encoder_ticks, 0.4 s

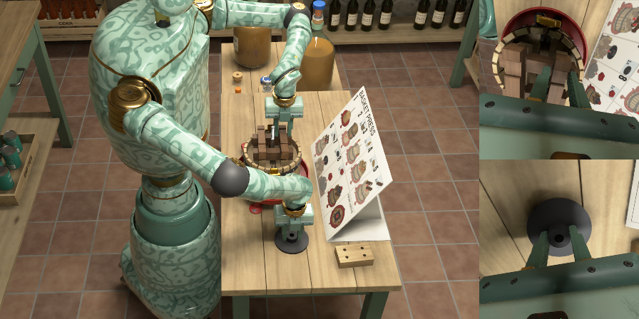R joints 87 23 -126 81 -109 58 -63, 475 -159 24, 0 0 -100, 94 34 0, 33. L joints 88 28 -93 117 114 -105 50, 380 78 214, 1 0 -100, 95 30 1, 29. Torso joints 362. Base. Camera 650 -1197 1366, -22 68 -70, 96 30 -1
3036,2307,616,2973,808,2711,1334,33,3051,2371,989,3374,3343,849,2613,29,362,0,0,2048

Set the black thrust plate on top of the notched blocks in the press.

3089,2329,617,3041,805,2742,1352,23,3093,2378,995,3392,3393,839,2633,29,362,0,0,2048
